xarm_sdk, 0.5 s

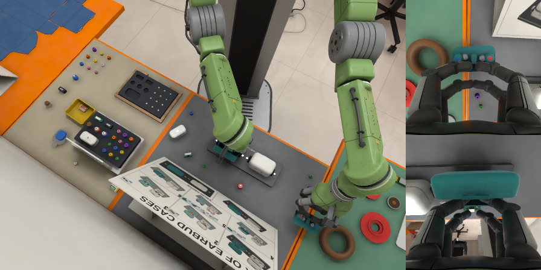R 444 -31 37, -24 11 -96, -43 -90 1, 14, tips 18 -12 146, 18 18 147, -18 13 146, -18 -13 146. L 650 197 64, 28 -14 -95, -43 -90 0, 4, tips 19 10 131, 18 -10 131, -18 -6 130, -18 6 130. Base. Camera 741 -102 853, -35 -4 -94, -11 99 0
right.set_servo_cartesian([444.4, -31.4, 37.2, 179.6, 15.3, -25.3])
right.set_gripper_position(93)
right.move_thumb(18.3, -11.9, 146.4)
right.move_index(18.4, 17.9, 146.6)
right.move_middle(-18.4, 13.1, 146.4)
right.move_ring(-18.4, -12.5, 146.3)
left.set_servo_cartesian([650.1, 197.4, 63.6, 179.7, -18.1, -25.2])
left.set_gripper_position(28)
left.move_thumb(18.6, 10.5, 131.1)
left.move_index(18.4, -9.7, 130.9)
left.move_middle(-18.4, -6.0, 129.8)
left.move_ring(-18.4, 6.2, 129.8)
base.move(0.0, 0.0, 0.0)

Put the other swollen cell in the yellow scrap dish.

right.set_servo_cartesian([442.2, -33.3, 30.9, 179.9, 15.9, -25.3])
right.set_gripper_position(91)
right.move_thumb(18.2, -10.9, 145.9)
right.move_index(18.4, 16.3, 146.1)
right.move_middle(-18.4, 3.9, 145.5)
right.move_ring(-18.4, -4.5, 145.4)
left.set_servo_cartesian([650.5, 197.1, 63.7, 179.8, -18.1, -25.2])
left.set_gripper_position(2)
left.move_thumb(18.6, 6.9, 128.6)
left.move_index(21.4, -3.7, 126.9)
left.move_middle(-18.4, -2.1, 127.7)
left.move_ring(-18.4, 2.0, 127.1)
